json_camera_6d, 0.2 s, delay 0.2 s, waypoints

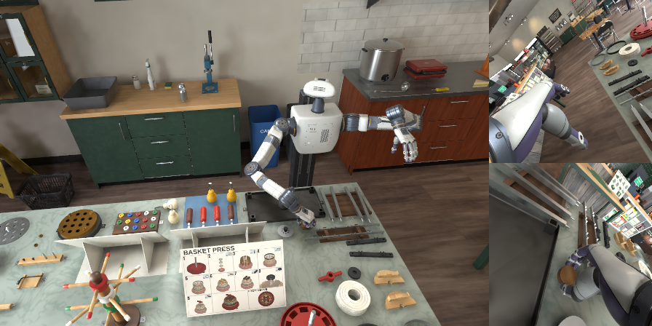R 325 330 1592, 3 78 62, 99 8 -15, 36, tips 16 22 124, 25 72 125, 6 73 125, -9 41 58, -21 41 52. L 791 -39 1503, 7 91 40, -17 -38 91, 96, tips 15 12 123, 21 -106 124, 4 -106 125, -13 -107 122, -28 -104 102. Base. Camera 1274, -3 -78 -62
{"right": {"position": [0.325, 0.330, 1.592], "rotation": [0.165, -0.616, 0.770, 0.986, 0.083, -0.145], "gripper": 0.036, "thumb": [0.016, 0.022, 0.124], "index": [0.025, 0.072, 0.125], "middle": [0.006, 0.073, 0.125], "ring": [-0.009, 0.041, 0.058], "little": [-0.021, 0.041, 0.052]}, "left": {"position": [0.791, -0.039, 1.503], "rotation": [-0.983, 0.133, -0.125, -0.168, -0.381, 0.909], "gripper": 0.096, "thumb": [0.015, 0.012, 0.123], "index": [0.021, -0.106, 0.124], "middle": [0.004, -0.106, 0.125], "ring": [-0.013, -0.107, 0.122], "little": [-0.028, -0.104, 0.102]}, "base": [0.000, 0.000, 0.000]}

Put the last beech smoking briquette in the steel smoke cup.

{"right": {"position": [0.318, 0.306, 1.585], "rotation": [0.168, -0.612, 0.773, 0.985, 0.084, -0.148], "gripper": 0.021, "thumb": [0.017, 0.052, 0.114], "index": [0.022, 0.056, 0.121], "middle": [0.006, 0.057, 0.120], "ring": [-0.010, 0.043, 0.056], "little": [-0.021, 0.041, 0.051]}, "left": {"position": [0.791, -0.039, 1.503], "rotation": [-0.983, 0.135, -0.125, -0.168, -0.384, 0.908], "gripper": 0.096, "thumb": [0.015, 0.012, 0.123], "index": [0.021, -0.106, 0.124], "middle": [0.004, -0.106, 0.125], "ring": [-0.013, -0.107, 0.122], "little": [-0.028, -0.104, 0.102]}, "base": [0.000, 0.000, 0.000]}
